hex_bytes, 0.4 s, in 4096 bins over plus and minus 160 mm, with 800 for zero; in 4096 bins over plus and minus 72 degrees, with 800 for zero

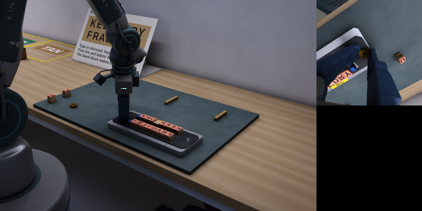R -99 476 1003, -3 98 21, -10 -21 97, 23. Base. Camera 523, 1 41 91, 100 -1 0

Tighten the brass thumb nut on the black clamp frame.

7B17DD7FA7F871EC08FEE800800800
